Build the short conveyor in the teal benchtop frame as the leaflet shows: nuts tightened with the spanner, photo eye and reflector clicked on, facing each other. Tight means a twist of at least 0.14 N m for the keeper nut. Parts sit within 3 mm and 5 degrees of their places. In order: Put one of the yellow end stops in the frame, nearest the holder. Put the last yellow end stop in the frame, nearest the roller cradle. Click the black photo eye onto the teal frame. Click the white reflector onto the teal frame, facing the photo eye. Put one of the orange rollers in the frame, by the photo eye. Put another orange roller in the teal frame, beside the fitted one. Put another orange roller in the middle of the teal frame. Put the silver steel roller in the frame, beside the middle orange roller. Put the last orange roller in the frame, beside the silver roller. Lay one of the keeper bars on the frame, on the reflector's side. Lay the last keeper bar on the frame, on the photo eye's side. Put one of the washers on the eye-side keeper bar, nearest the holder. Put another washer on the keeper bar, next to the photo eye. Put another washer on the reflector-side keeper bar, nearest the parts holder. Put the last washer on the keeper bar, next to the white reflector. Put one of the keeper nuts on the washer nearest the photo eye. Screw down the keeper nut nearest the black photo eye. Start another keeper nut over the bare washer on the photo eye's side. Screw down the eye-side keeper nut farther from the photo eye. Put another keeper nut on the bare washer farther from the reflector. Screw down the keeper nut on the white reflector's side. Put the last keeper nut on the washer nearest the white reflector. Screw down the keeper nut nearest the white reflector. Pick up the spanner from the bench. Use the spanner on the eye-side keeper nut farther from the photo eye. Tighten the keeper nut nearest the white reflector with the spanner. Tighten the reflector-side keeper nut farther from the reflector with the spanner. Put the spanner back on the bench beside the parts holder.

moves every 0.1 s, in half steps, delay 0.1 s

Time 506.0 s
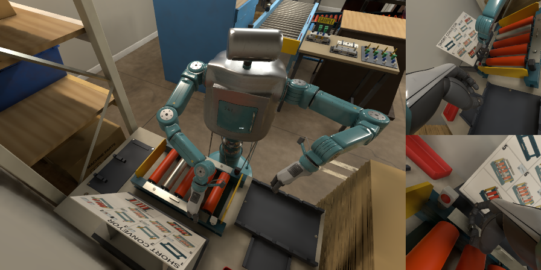C550 R494718324499600499453498412000t509537606i526555607m507545571e462654404 L575674335499600500589501545020t515471625i521436625m504436625e660633379

Rt505502498i496498498
R500502500t506502498i496498498
Rt506503498i496497498
Rt506503498i497497498
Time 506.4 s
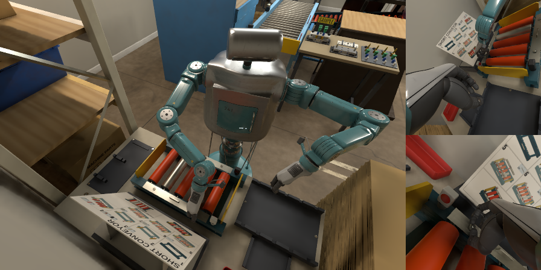C550 R494718324499600499453498412000t513535606i523557607m507545571e462654404 L575674335499600500589501545020t515471625i521436625m504436625e660633379

Rt505504498i497497498
Rt504504498
Rt502499500i499501500
Rt501498500i499503500
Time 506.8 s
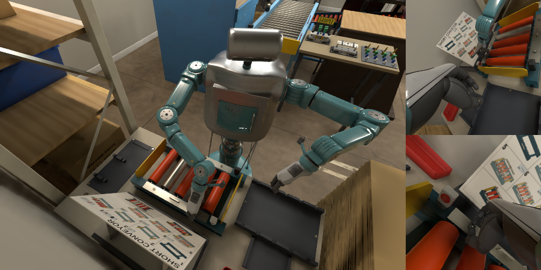C550 R493718324499600499453498412002t517535606i519558607m507545571e462654404 L575674335499600500589501545020t515471625i521436625m504436625e660633379

Rt501497499i499505499
Rt499498499i502503499
Rt494499500i506501500
Rt490501500i509498500
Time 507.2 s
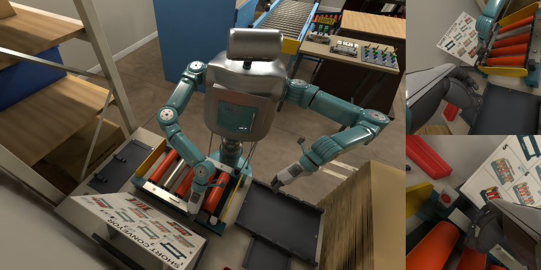C550 R494718324499600499453498412007t517532605i519562607m507545571e462654404 L575674335499600500589501545020t515471625i521436625m504436625e660633379

Rt490502500i508496500
Rt494503500i504495500
Rt500505500i500494500
Rt504507499i497493498
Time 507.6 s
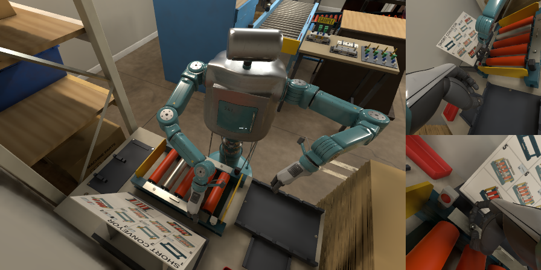C550 R494718324499600499453498412003t507534605i528558607m507545571e462654404 L575674335499600500589501545020t515471625i521436625m504436625e660633379

Rt505507499i496494498
Rt505504499
Ri497497499
Rt505502498i497497498
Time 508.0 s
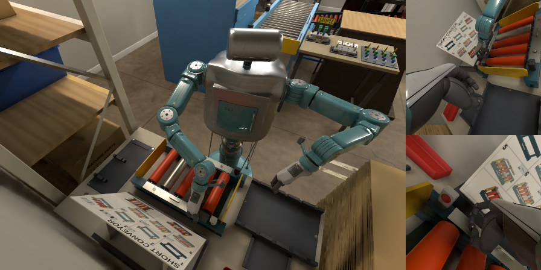C550 R494718324499600499453498412000t510537606i526555607m507545571e462654404 L575674335499600500589501545020t515471625i521436625m504436625e660633379

Rt505502498i496497498
Rt506503498i496498498
Rt506503498i496497498
Rt506504498i497497498
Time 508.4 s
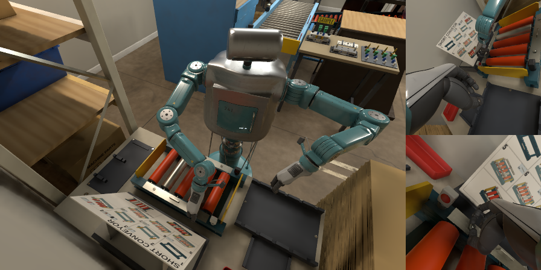C550 R494718324499600499453498412001t514535606i522557608m507545571e462654404 L575674335499600500589501545020t515471625i521436625m504436625e660633379

Ri498496498
Rt504504498
Rt502499499i499502499
Rt501497499i499505499
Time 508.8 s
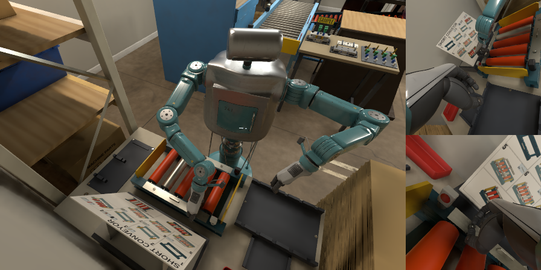C550 R493718324499600499453498412002t518534606i519558608m507545571e462654404 L575674335499600500589501545020t515471625i521436625m504436625e660633379

Rt500497499i500505499
Rt496499500i504502500
Rt491501500i508499500
Rt489502500i509496500
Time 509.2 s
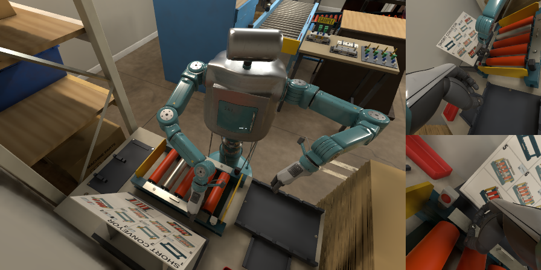C550 R494718324499600499453498412007t516532605i521563607m507545571e462654404 L575674335499600500589501545020t515471625i521436625m504436625e660633379

Rt492503500i506496500
Rt498504500i502495500
Rt503506500i498494499
Rt505507499i496493498
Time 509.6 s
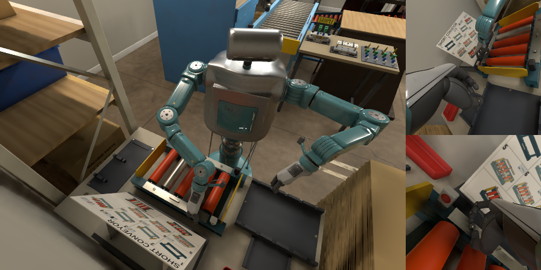C550 R494718324499600499453498412001t507535605i528557607m507545571e462654404 L575674335499600500589501545020t515471625i521436625m504436625e660633379

Rt504504499
Rt504503499i497497499
Rt505502498i497497498
Rt505502498i496498498
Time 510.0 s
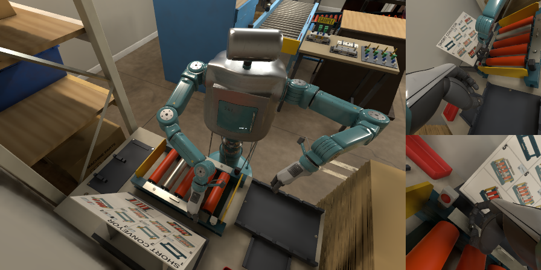C550 R494718324499600499453498412000t510537606i526555607m507545571e462654404 L575674335499600500589501545020t515471625i521436625m504436625e660633379

Rt506503498i496498498
Rt506503498i496497498
Rt506503498i496497498
hold
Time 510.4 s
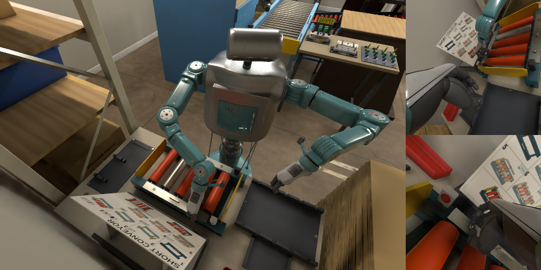C550 R494718324499600499453498412001t515535606i521557607m507545571e462654404 L575674335499600500589501545020t515471625i521436625m504436625e660633379

Rt504504498
Rt502499500i499501500
Rt501498500i499504500
Rt501497500i500505500
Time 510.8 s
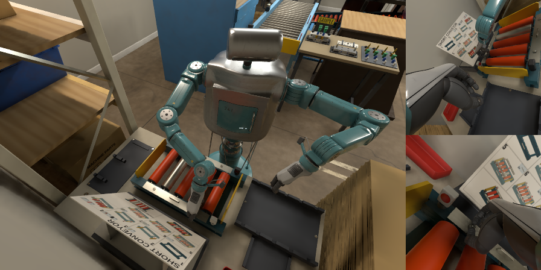C550 R493718324499600499453498412003t518534606i518559608m507545571e462654404 L575674335499600500589501545020t515471625i521436625m504436625e660633379

Rt498498499i503503499
Rt493500500i507500500
Rt489502500i509497500
Rt490502500i507496500
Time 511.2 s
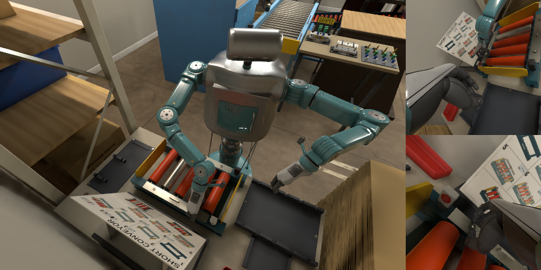C550 R494718324499600499453498412006t514532606i523562607m507545571e462654404 L575674335499600500589501545020t515471625i521436625m504436625e660633379

Rt495503500i503495500
Rt501505499i499494499
Rt505507499i497493498
Rt505505499i496495498
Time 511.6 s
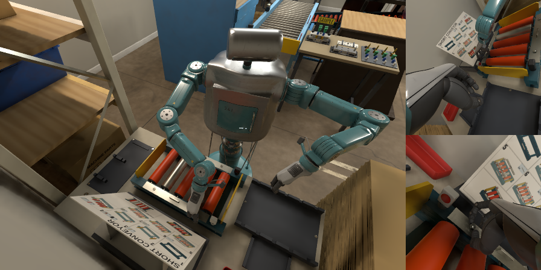C550 R494718324499600499453498412000t508536605i527556607m507545571e462654404 L575674335499600500589501545020t515471625i521436625m504436625e660633379

hold
Rt505503499
Ri497497498
Rt506502498i497497498
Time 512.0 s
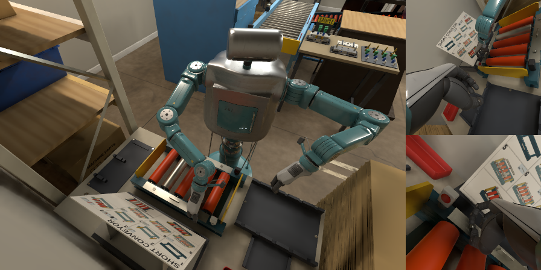C550 R494718324499600499453498412000t510537606i525556607m507545571e462654404 L575674335499600500589501545020t515471625i521436625m504436625e660633379

Rt506503498i496497498
Rt506503498i496497498
Rt505504498i496497498
Rt505504498
